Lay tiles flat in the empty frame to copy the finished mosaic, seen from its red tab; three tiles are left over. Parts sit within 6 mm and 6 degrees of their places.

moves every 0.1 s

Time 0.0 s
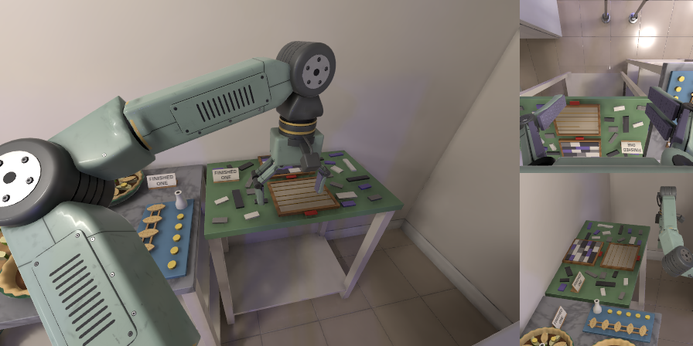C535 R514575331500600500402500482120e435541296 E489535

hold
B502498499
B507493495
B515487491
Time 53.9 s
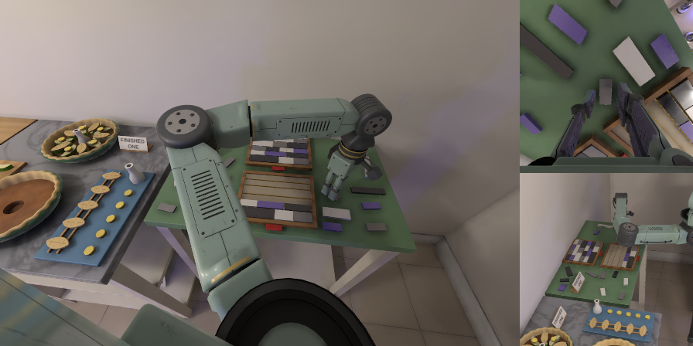C548 R553621339500600500424500435035e465562324 E522548

hold
R501506500500501500500
R501512501
R501510501
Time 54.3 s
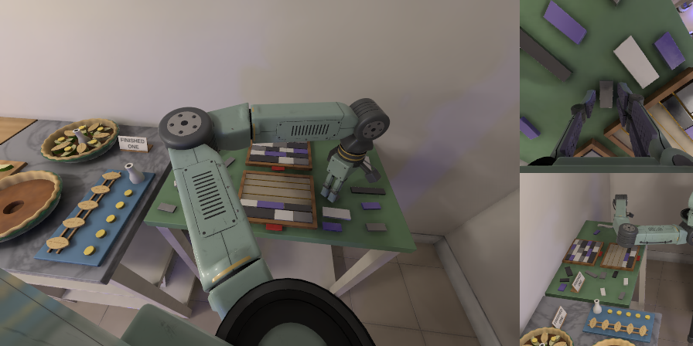C548 R554625340500600500423500436035e465564324 E522548

R500505501
R500502500
hold
hold
hold
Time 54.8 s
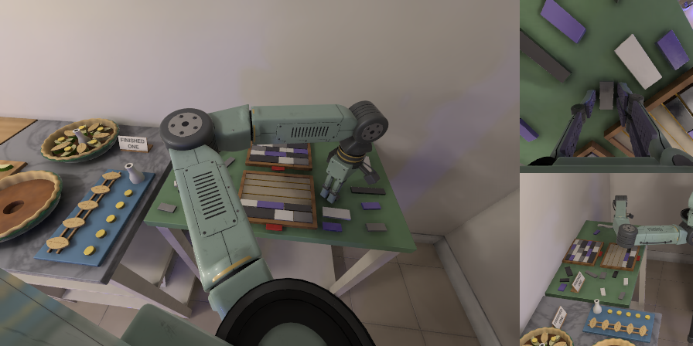C548 R554625340500600500423500436035e465564324 E522548

R500500500500500500480
hold
hold
hold
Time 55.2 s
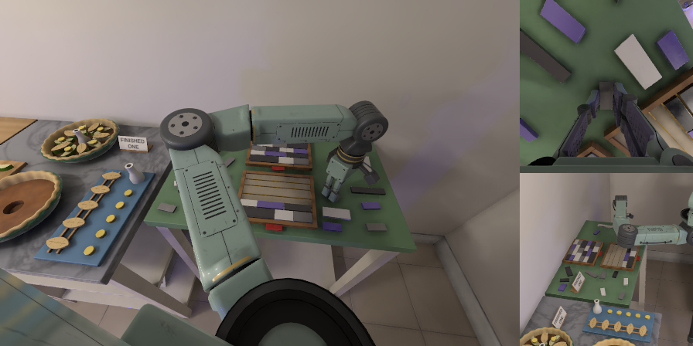C548 R554625340500600500423500436022e465564324 E522548

hold
hold
R500494500500500500493
R500485500500500500504
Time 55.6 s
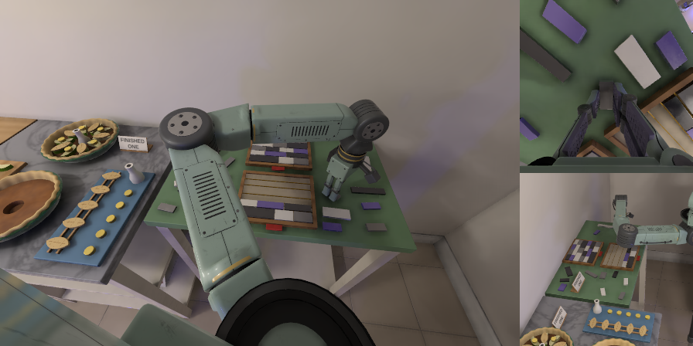C548 R554624340500600500423500436021e465564324 E522548

R492479500499498500500
R479478499499493501500
R466483498498488502500
R457491497497486503500
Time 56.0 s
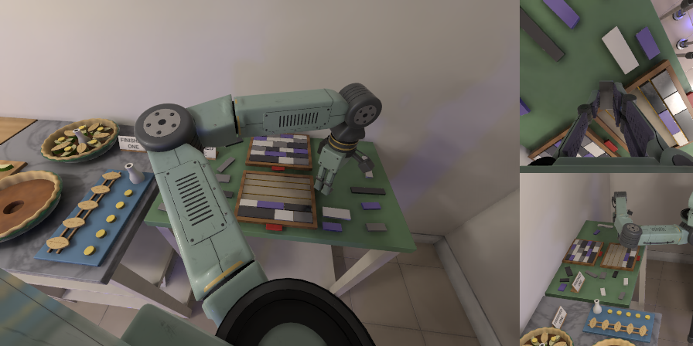C548 R543616339498600498432497427021e458559320 E522548

R452497497497484503500
R450500497496483503500
R452500497496484502500
R451501497496484502500
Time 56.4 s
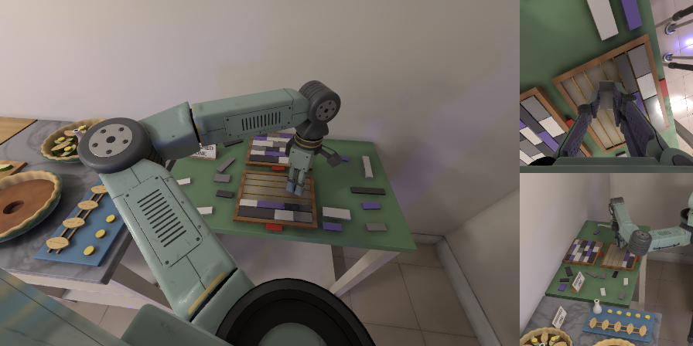C548 R522615338496600492452492413021e443559308 E522548

R450500497496484502500
R450500497496484502500
R454501498497484502500
R457502498496484502500
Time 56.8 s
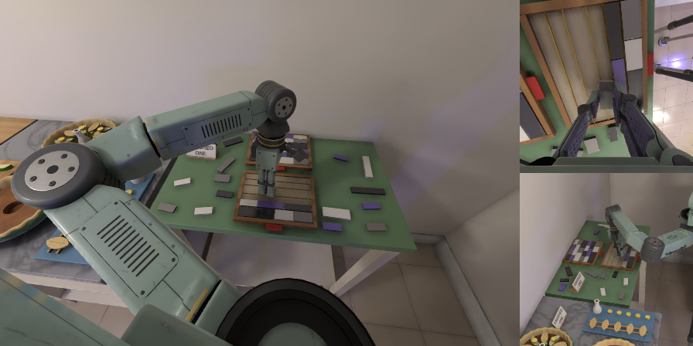C548 R501616337497599486475486404021e431560294 E522548

R463504498496486502500
R474507498497489501500
R485508499499493501500
R493507500
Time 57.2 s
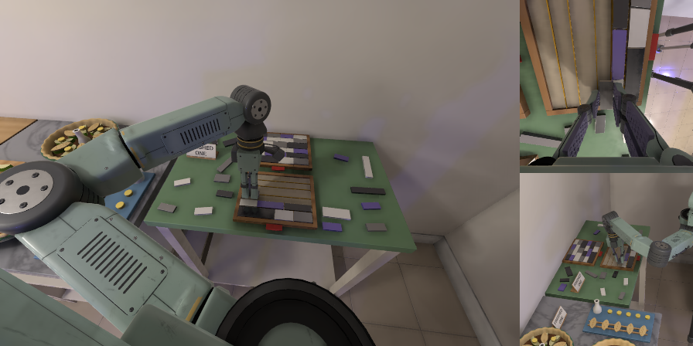C548 R491619336498598482489482402021e426561286 E522548

R499504500500499500500
R500502500
hold
hold
hold
